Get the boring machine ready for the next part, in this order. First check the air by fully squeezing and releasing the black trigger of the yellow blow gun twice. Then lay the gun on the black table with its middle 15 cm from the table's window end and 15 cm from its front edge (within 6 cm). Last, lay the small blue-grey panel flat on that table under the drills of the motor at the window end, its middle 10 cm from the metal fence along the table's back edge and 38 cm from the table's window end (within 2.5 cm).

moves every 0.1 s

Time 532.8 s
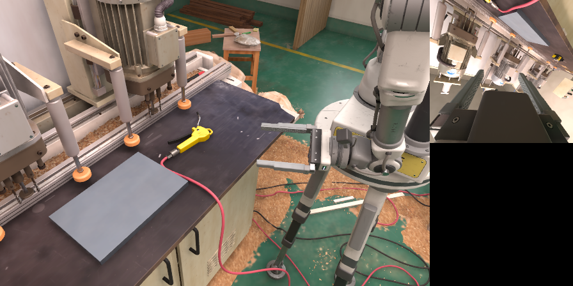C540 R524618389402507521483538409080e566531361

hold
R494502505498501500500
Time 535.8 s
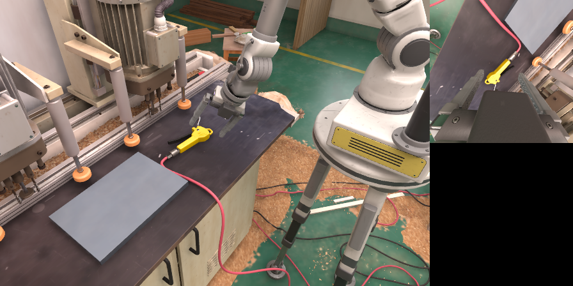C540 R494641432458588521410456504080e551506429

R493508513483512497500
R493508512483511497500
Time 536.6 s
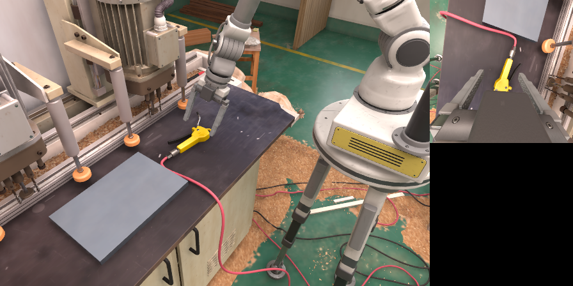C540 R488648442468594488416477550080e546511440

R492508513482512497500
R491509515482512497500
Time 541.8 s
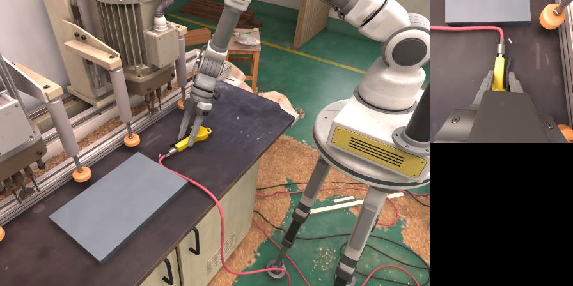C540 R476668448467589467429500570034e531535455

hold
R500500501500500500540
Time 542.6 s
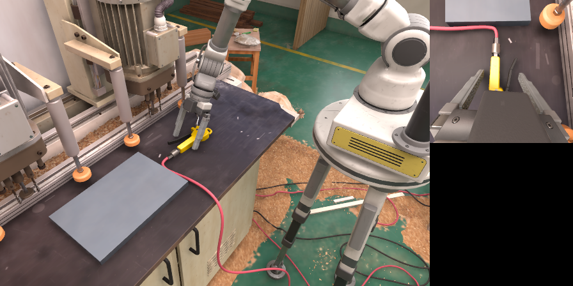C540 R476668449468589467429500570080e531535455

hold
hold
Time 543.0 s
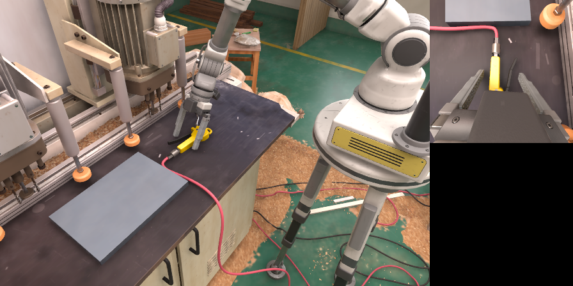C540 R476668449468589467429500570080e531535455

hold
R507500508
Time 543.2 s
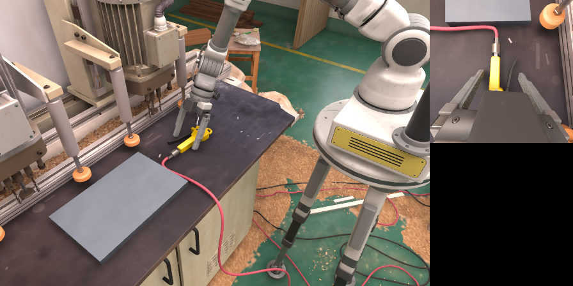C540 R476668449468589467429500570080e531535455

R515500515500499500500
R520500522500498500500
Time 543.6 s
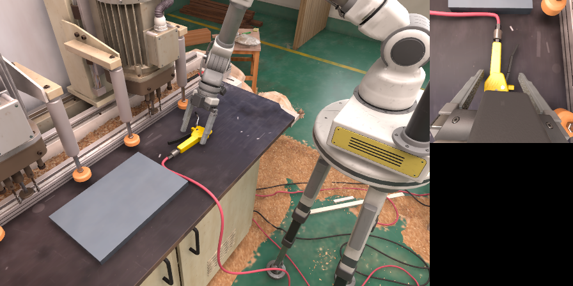C540 R483668456469589467427500568080e534534460

R514500513
R508501507
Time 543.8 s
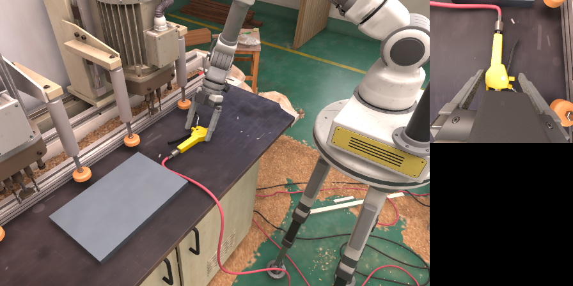C540 R486668459469589467426500568080e535533461

hold
R500500500500499500500
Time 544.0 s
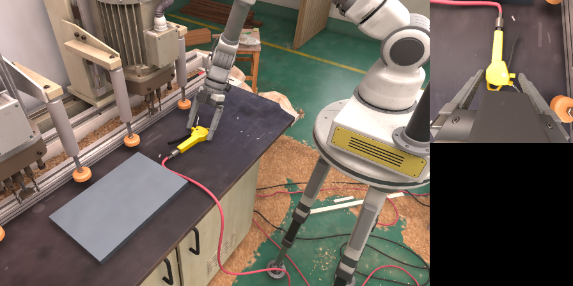C540 R487669459469589467427500568080e535533462

hold
hold
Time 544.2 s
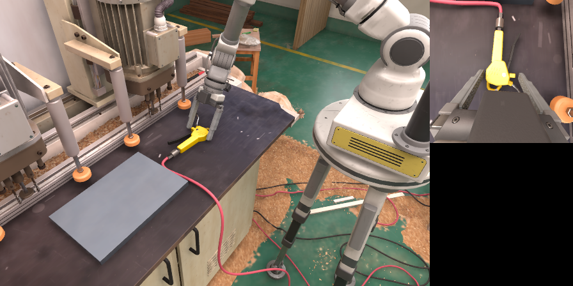C540 R487668459470589467426500567080e535533462

R500500500500500500470
hold
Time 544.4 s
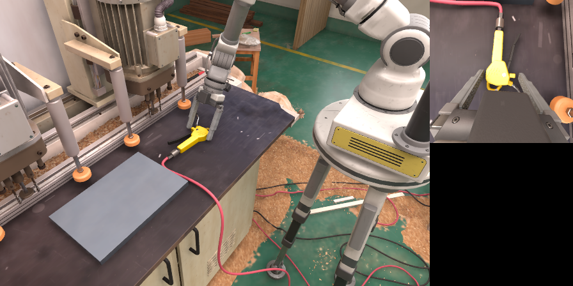C540 R487668459470589467426500567080e535534462

hold
hold
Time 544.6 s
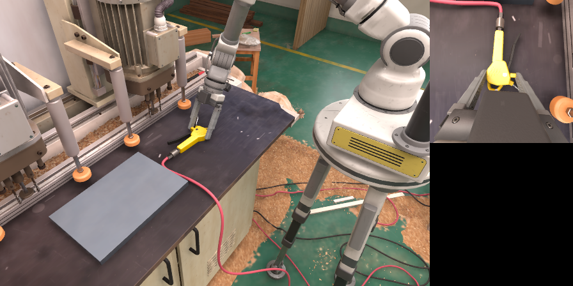C540 R487668459470589467426500567065e535534462

hold
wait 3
R510494506
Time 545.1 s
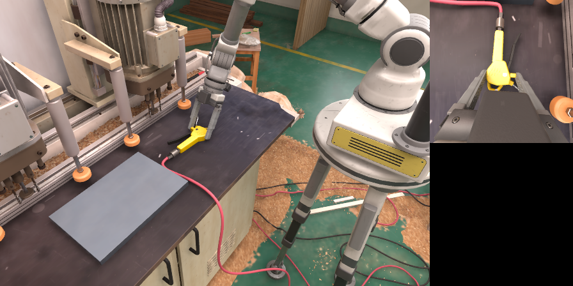C540 R487668459470589467426500567065e535534462

R522489512
R536486520
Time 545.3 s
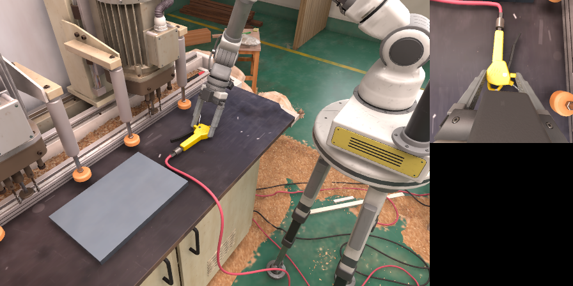C540 R491667462470589467426500567065e537531463

R545487525
R549489529e527485524
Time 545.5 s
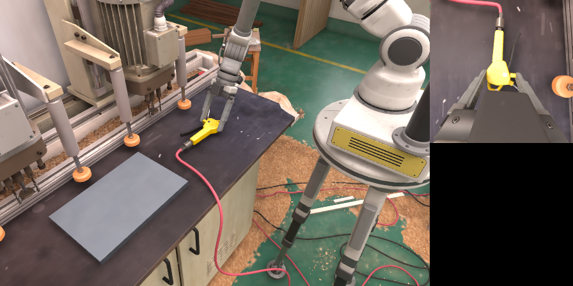C540 R499664466469589467426500567065e542528467

R551490529
R550491527
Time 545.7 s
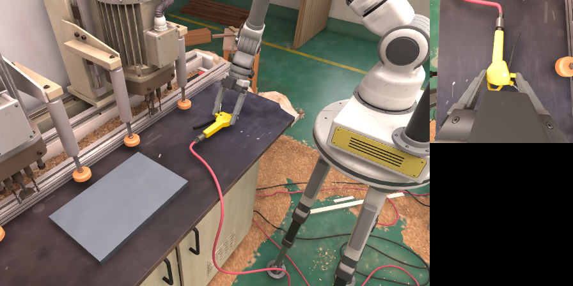C540 R509662472469589467426500567065e547525472

R549491527
R547493527
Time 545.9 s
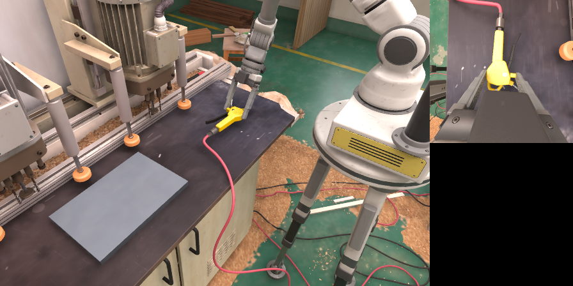C540 R519660478469589467426500567065e552522475

R542496524
R536504520
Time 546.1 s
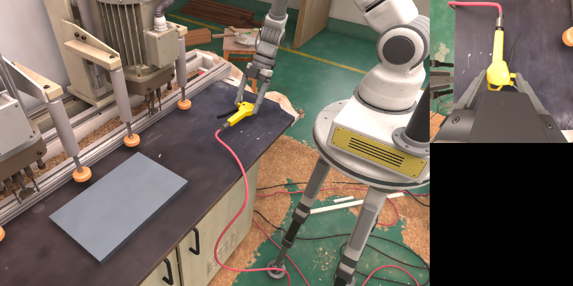C540 R528659483469589467426500567065e556521478

R529511516
R520517511
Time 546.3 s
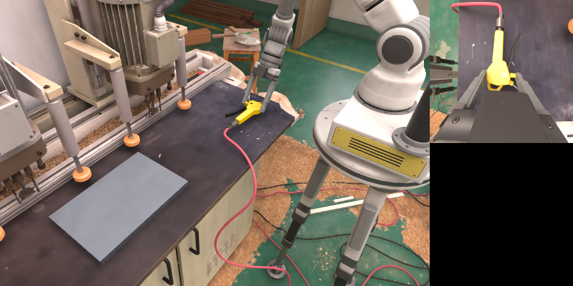C540 R534661486469589467426500567065e558523482

R512519507
R505517503
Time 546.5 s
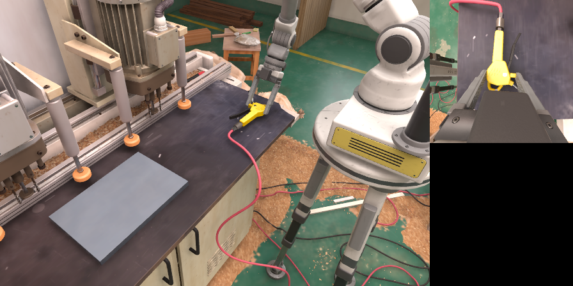C540 R537665488469589467426500567065e559526486

R502512501
R500506500
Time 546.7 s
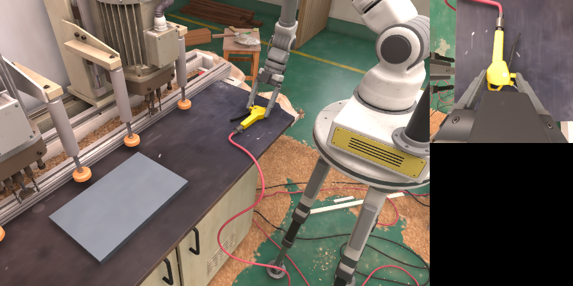C540 R537668488470589467426500567065e558529487

hold
hold
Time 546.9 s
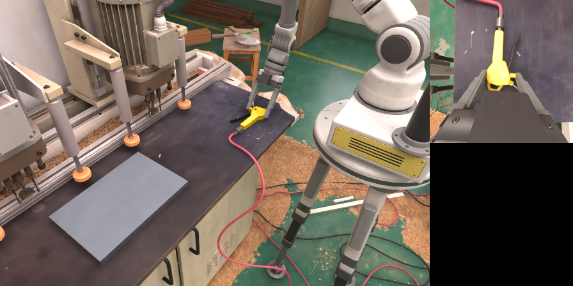C540 R537668488469589467426500567065e558529488

hold
hold
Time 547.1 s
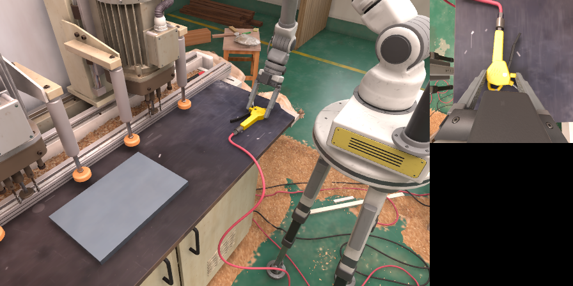C540 R537668488469589467426500567065e558529488

hold
hold
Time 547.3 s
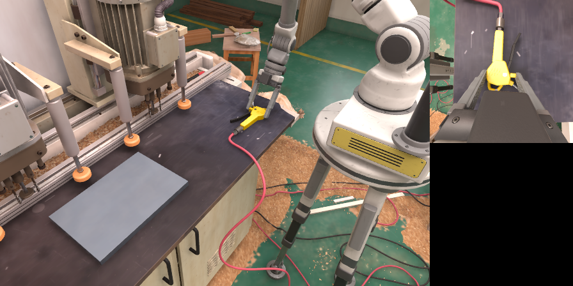C540 R537668488469589467426500567065e558529488

R500500500500500500515
hold
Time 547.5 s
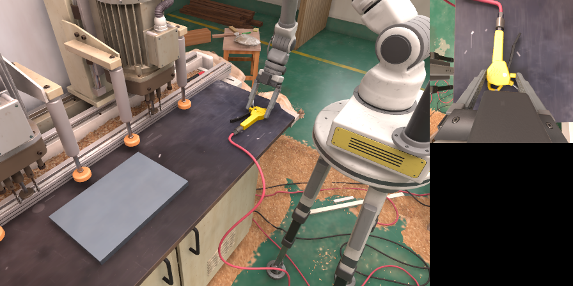C540 R537668488470589467426500567075e558529487

hold
hold
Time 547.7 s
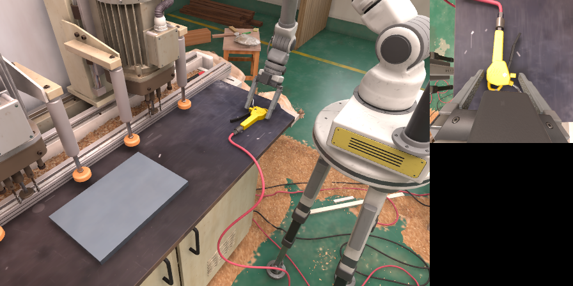C540 R537668488470589467426500567080e558529487

hold
hold
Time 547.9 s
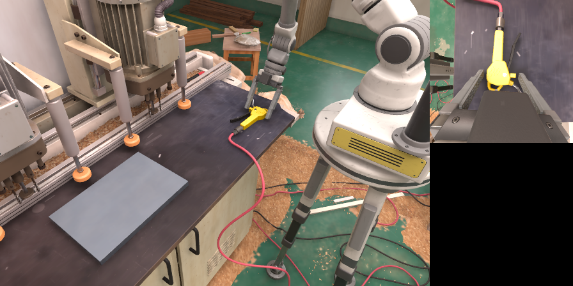C540 R537668488469589467426500567080e558529487

hold
hold
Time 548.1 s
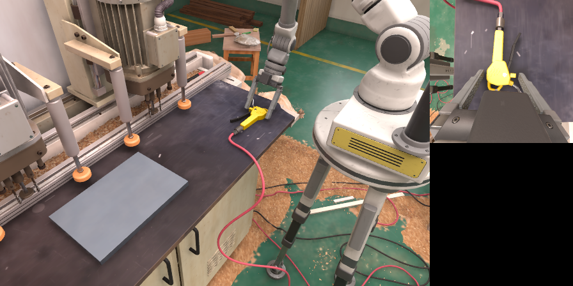C540 R537668488469589467426500567080e558529488

R500488500
R499474499
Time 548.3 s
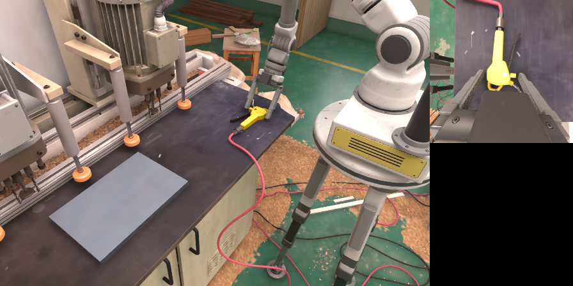C540 R537667488470589467426500567080e559528487

R494460494
R487457485500499500489
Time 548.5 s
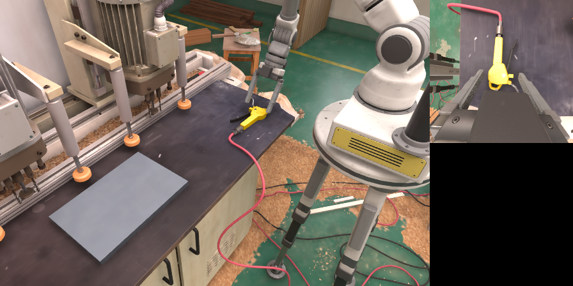C540 R536660487469589467426500567080e560522482

R476468473502498501500
R466484463503498502472
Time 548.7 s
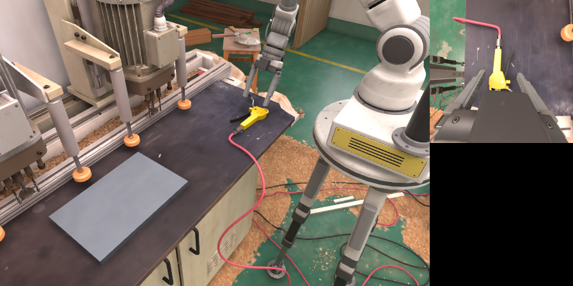C540 R532652483469589468425498567069e560515475

R461496458505497502500
R460499457506496502480
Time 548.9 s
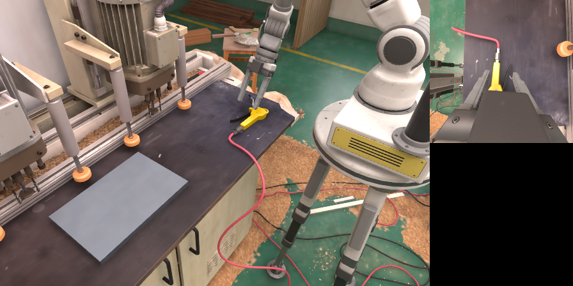C540 R525651474469590470424495565052e558513469

R460500457506496503500e490495480
R459500457506496503479e489498482
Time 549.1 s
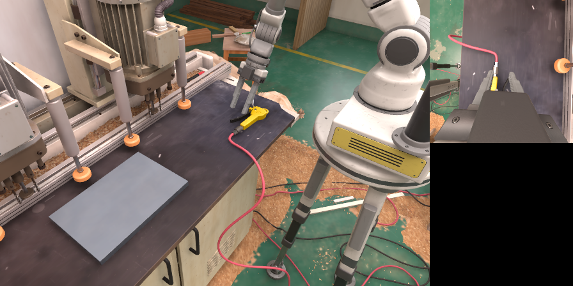C540 R517651466468591473422491563035e556512465

R460500458507496503500e488499481
R459500457507496503479e485501477
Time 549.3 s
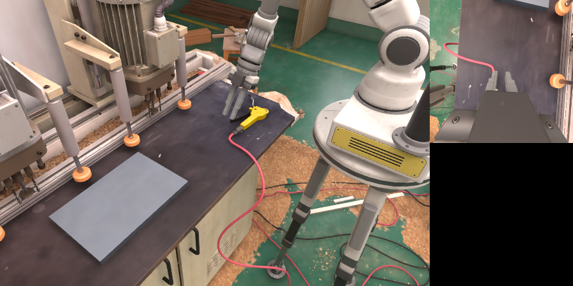C540 R508651457467591476421487560017e553512461

R460500457506496503500e483503474
R460500457506496504500
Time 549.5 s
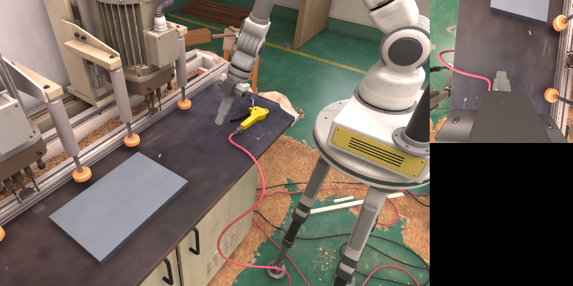C540 R501651449466592479420483557000e550512456

R459500457507496504500
R459500457507496503500
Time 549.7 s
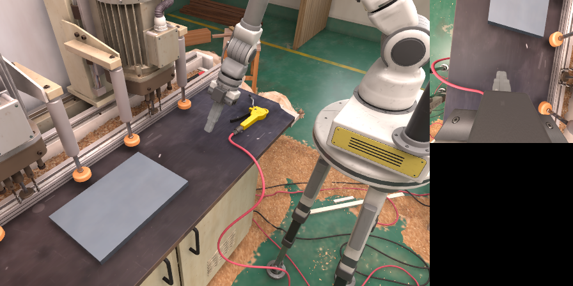C540 R493651440464592483419478554000e546513449

R460499458506496503500
R459499457506496503500
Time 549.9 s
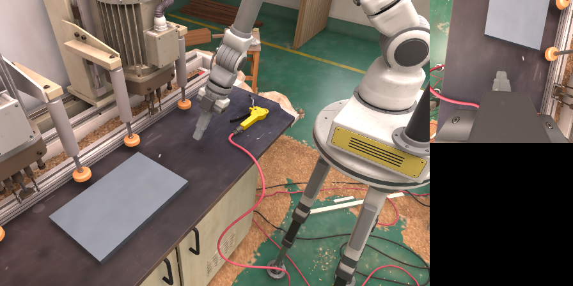C540 R485651431463592486417475550000e543515442

R459499457507496503500
R459500457507496503500
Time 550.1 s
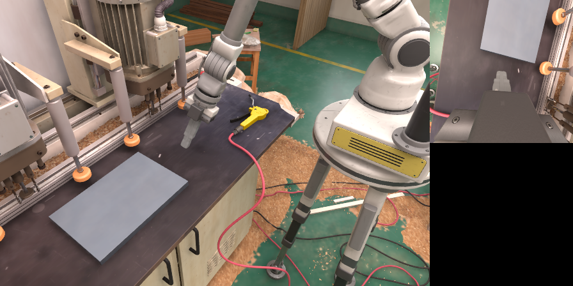C540 R477651423462592489417471547000e540517434

R460499458507496504500
R460500458506496504500
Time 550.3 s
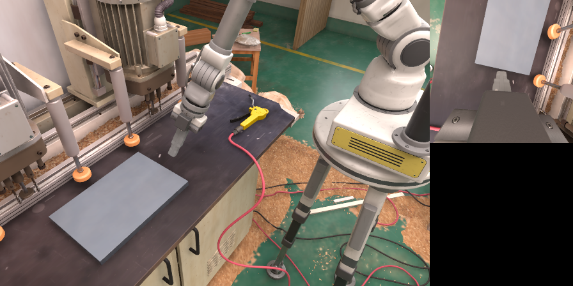C540 R469651414460591492416467543000e537520428

R459501457506496503500
R459503459506496503500
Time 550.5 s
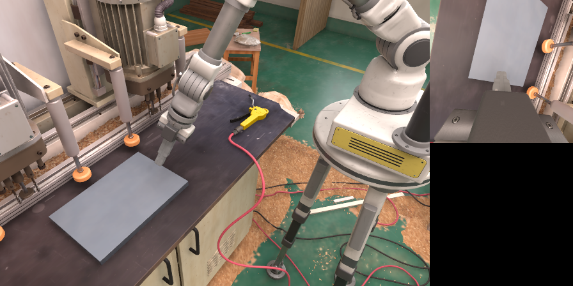C540 R461652406458591495416463539000e534524423

R460505458506496503500e483529483
R461508458505497503500
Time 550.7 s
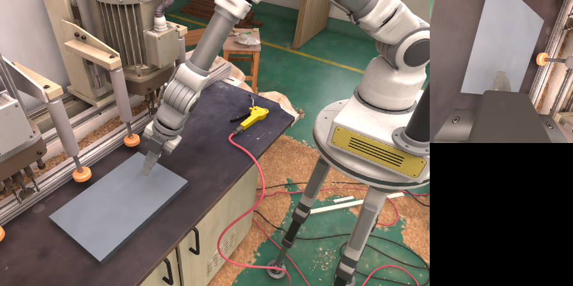C540 R453653397457590497415460535000e531529420

R465510463503498502500
R470511468
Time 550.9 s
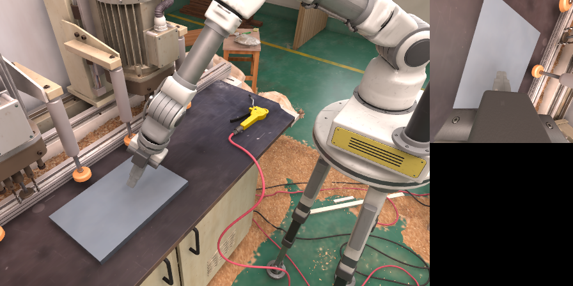C540 R445655389456590499415458533000e527537417

R478509476
R483507482
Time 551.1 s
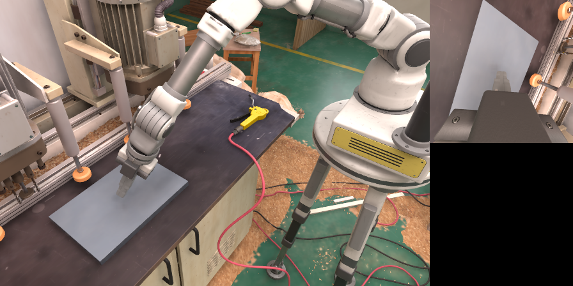C540 R441657384456590499415458532000e525543416

R491504490
hold
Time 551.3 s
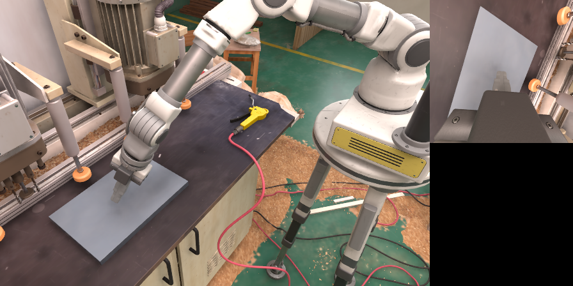C540 R438658381455590499415458532000e524546414

hold
hold
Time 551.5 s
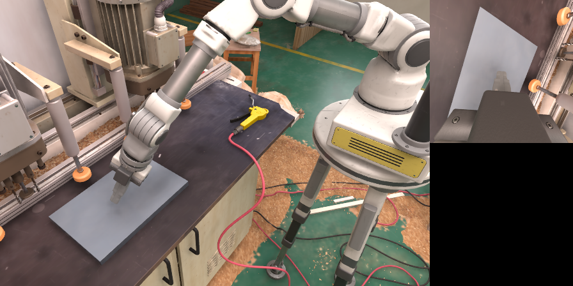C540 R438658381455589499415458532000e524546414

R498507501
R497514503
